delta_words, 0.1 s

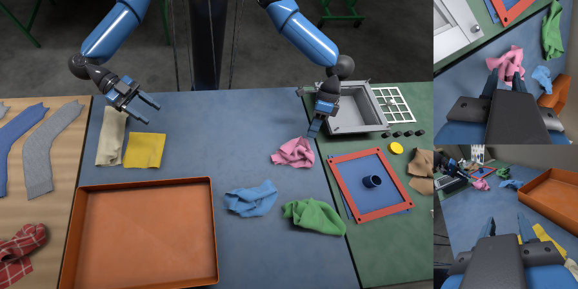R -176 535 325, 81 38 -44, -48 0 -88, 50. L 386 621 318, -7 82 -57, -48 -53 -70, 33. Base. Camera 704, 5 92 39, 100 -6 0

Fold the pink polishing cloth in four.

R right 0 tipaway 0 L right 2 down 7 away 4 tipnear 3 ccw 7 tipleft 5 close 3 B500500500
